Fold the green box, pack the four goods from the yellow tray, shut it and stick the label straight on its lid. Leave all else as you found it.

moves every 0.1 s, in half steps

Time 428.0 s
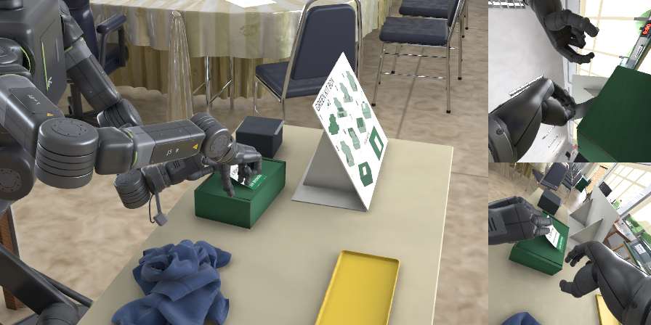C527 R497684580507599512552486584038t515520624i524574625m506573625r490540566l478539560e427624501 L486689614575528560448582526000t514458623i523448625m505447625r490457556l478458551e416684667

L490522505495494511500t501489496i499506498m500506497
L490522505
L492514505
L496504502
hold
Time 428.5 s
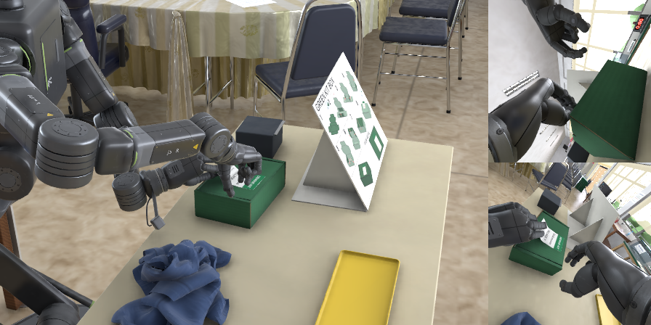C527 R497684580507599512552486584038t515520624i524574625m506573625r490540566l478539560e427625501 L485694614572533561444580523000t514458623i523448625m506447625r490457556l478458551e414685666

hold
R506498536498496500500
R515498569496494500500
R521500584496492502500e558496554
R522504582494492503500e556498561
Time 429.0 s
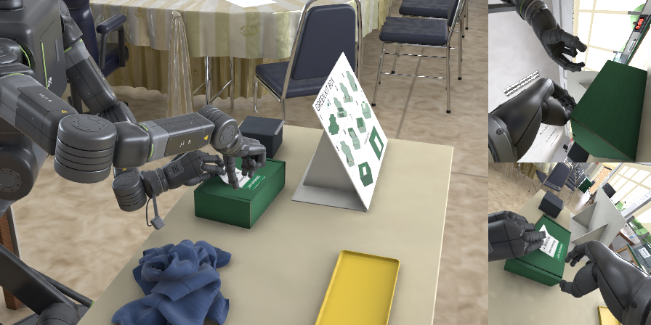C527 R499685591506599511549488586038t515520624i524574625m506573625r490540566l478539560e436625508 L484693614572533561444580523000t514458623i523448625m506447625r490457556l478458551e414685666

R520510580494492501500e553504563
R518518579494492501500
R519530570492488503500
R516538561492486503500
R508538537494490503500
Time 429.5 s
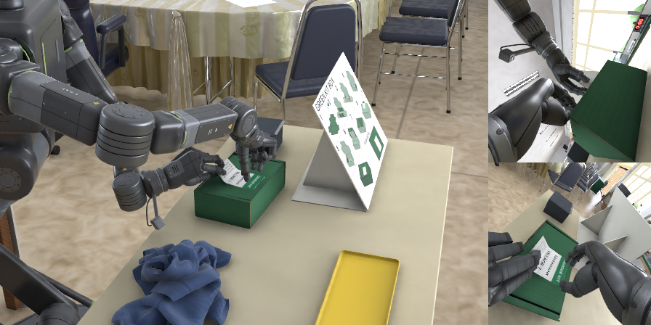C527 R505691610502600505541495591038t515520624i524574625m506573625r490540566l478539560e448628526 L485693614572533561444580523000t514458623i523448625m506447625r490457556l478458551e414685666

R501528514
R498522502
R498522500 Lt500492497i499505498m500504498
R498518500 L500496502t500497499i500502499m500501499
L504494500t500501500i500499500m500499500
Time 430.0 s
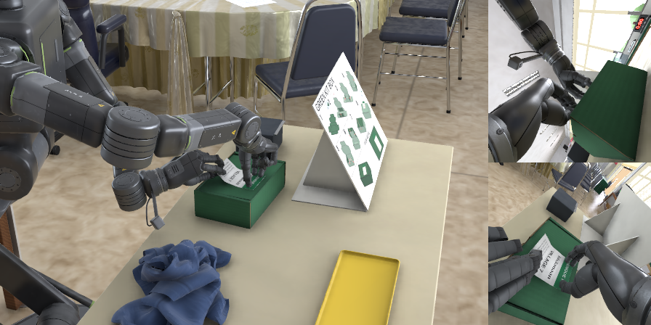C527 R505696612502600504539496592039t515520624i524574625m506573625r490540566l478539560e449631529 L484693614572533561444580523000t515459624i524448625m506447625r490457556l478458551e414685666

L504492500t500501500i500499500m500499500
L504494500
Rt501501501 L506494501t500501500i500499500m500499500
L506492501t500502500i500498500m500498500
L504494502501504510500t500510500i500490500m500492500r500501502l500501501
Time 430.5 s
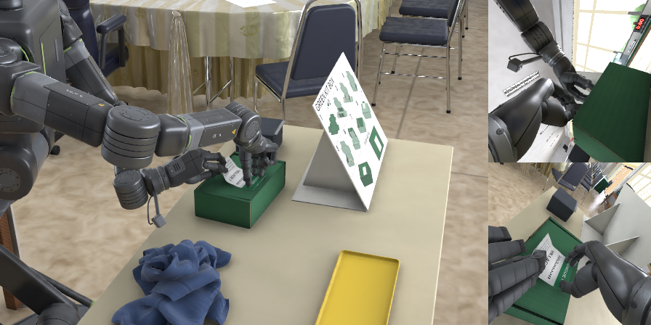C527 R506696612502600503539496592039t515520624i524574625m506573625r490540566l478539560e449631530 L485692614572533561444580523000t515461624i524446625m506445625r490457556l478458551e414684665

L502496502502508520500t500514500i500489500m500491500r500500504l501502505e516492522
L502500504503512528500t501514500i500492500r500503505l500501504e525488532
L502500504503514534500t501510500m500496500r500502506l501501503
L500500504502514538500r500500504l501502503
R496518498 L500498504500512538500r500499503
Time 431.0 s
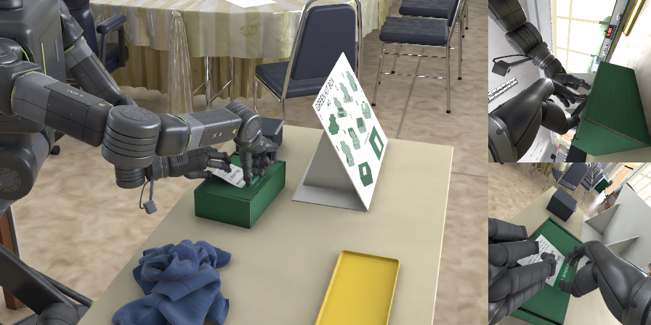C527 R506695612501600503539497592039t515520624i524574625m506573625r490540566l478539560e449631530 L486692614567550555428562531025t517476624i524436625m506435625r490460563l478461556e418683672

Rt500501501 L498498504498512536500t498502501m500500501r500500502l501501502e506496518
L498498502496512539500t498501501
L498498504494510539500t497501501r500501501l500499501
Rt499501500 L499500506492508539500t497500501r500500501
L501500506492508539500t498501500i500501500m500501499l500499502
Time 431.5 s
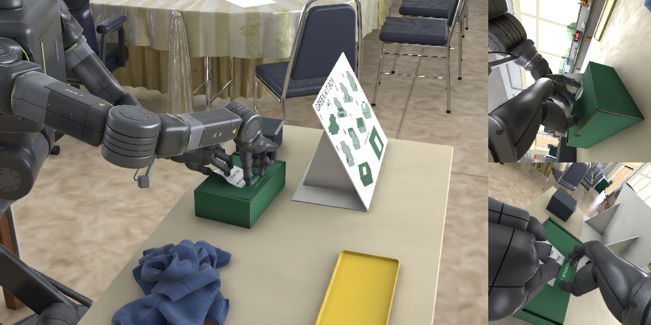C527 R506695612502600503539497592039t516520625i524574625m506573625r490540566l478539560e449631530 L485693614553570548416539537023t516474624i524435625m506435626r490460565l479462558e419682675

L501500506492508537500t499495499i500504499m500504499r500500499l500499500
L495498509495504527500t499491497i499506498m500506498r500500497l501500498e510494501
L491498509498500518500m500504499l501500497
Rt499501500 L489498507501500512500t500497500i500502500r500500497l501499497
L487498507501500510500t499503501i500500501r500500497l501500498
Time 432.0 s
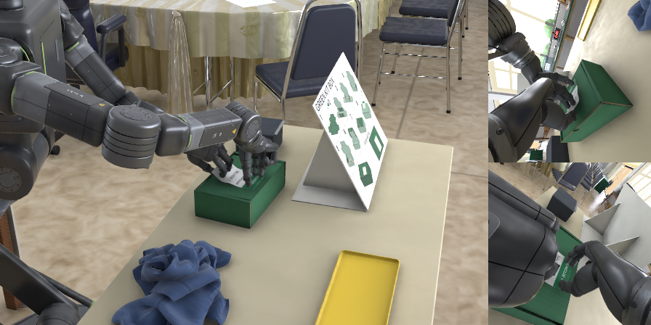C527 R506695612501600503539497592038t516520625i524574625m506573625r490540566l478539560e449631530 L483694615535583543410518540008t517463622i523440624m506439625r490460563l479461556e421681675

L485498510501500510500t499505502i500500501m500501500l500500498
L487498509501500510500r500499498l500499499
Rt497499500 L492500505m500501501r500499500l500499500
Lt499504501i501496500m500495501r500500503l500501503
Ll500501503
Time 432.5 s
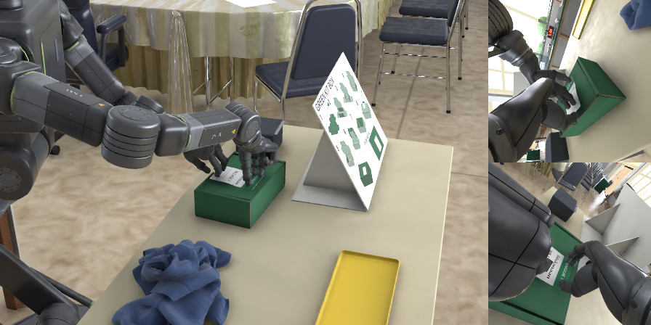C527 R505696612501600503539497592038t516521624i524574625m506573625r490540566l478539560e449631530 L481694616531585543409512540014t515469624i523439625m506439625r490459561l479460555e420681675

Rt498499500 Lm500496500
Lt500501500r500500502l500500502
Rt497498500 Lr500500502
L502500504r500500502l500500502
L504500504
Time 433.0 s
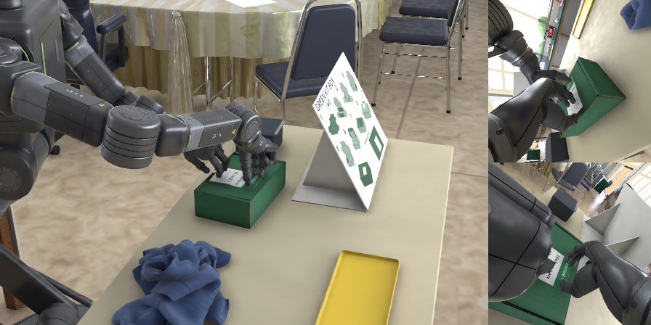C527 R505696612501600503539496592038t515521624i524574625m506573625r490540566l478539560e449631530 L481694616531585543409512540020t515471624i524436625m506435625r490460565l478461559e420681675

Rt497498501
hold
hold
L485468530490500503500
Rt497497501 L472440561478500504500t500502500i500498500m500498500
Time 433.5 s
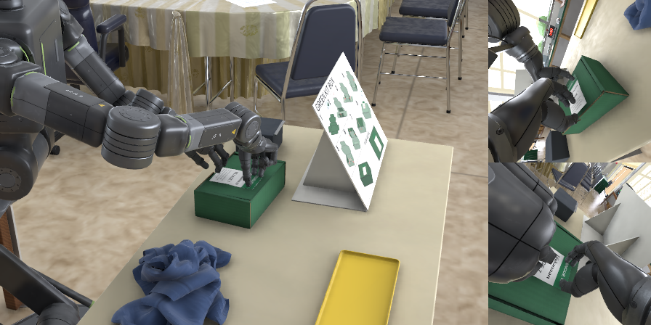C527 R505696612501600503540496592037t516521624i524574625m506573625r490540566l478539560e449631530 L479689620530587539409513539020t515471624i524436625m506435625r490460566l478461560e420681677

L479436587468502503500
R498514498 L494446601462502504500t500503500i500497500m500497500e469504596
R498498496 L507458608462502506500t500504500i500496500m500496500e466498602
R496482498 L517466609466500505500t500502500i500497500m500498500e462492598
R482478506t498497500 L523472608470500505500t500505500i500495500m500495500
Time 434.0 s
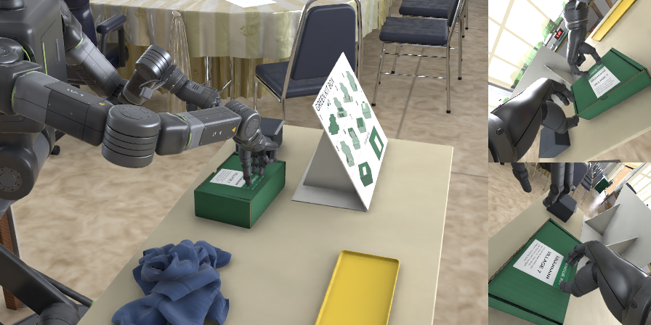C527 R505694612501600503539497592040t513518625i524574625m506573625r490540566l478539560e449630529 L480678645526596510409521535029t515475624i524431625m506431625r490460566l478461560e412682701

R463484516t501501500 L525476608472500503500t500502500i500498500m500498500
R454496519t502502499e497488490 L525482608474502503500t500506500i500495500m500495500
R456498521500502500500e499486494 L526484600478502502500t500504500
R473508513500502500500 L519490564486500499500
R490520503t501500500
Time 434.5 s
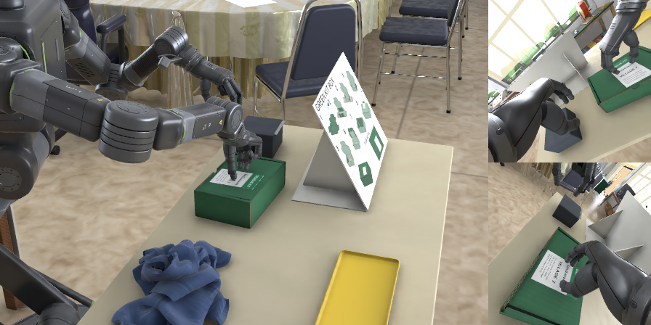C527 R496694616502600503540496591039t514520624i524574625m506573625r490540566l478539560e449627527 L486674667525597491409526531041t515481624i524425625m506425625r490460566l478461560e402677720

R498522498
R498516496
R498510498 L498498498
R498508498
R498492500
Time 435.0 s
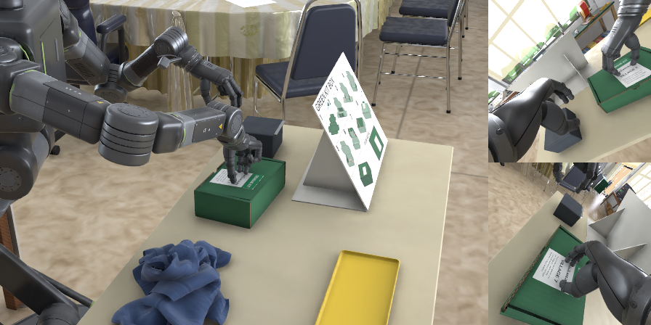C527 R496696616502600503540496591038t515520624i524574625m506573625r490540566l478539560e449629527 L486674667525596492409526531041t515481624i524425625m506425625r490460566l478461560e402677720

R492478501
R465476514
R438490524
R448508521
R479518508e500504502
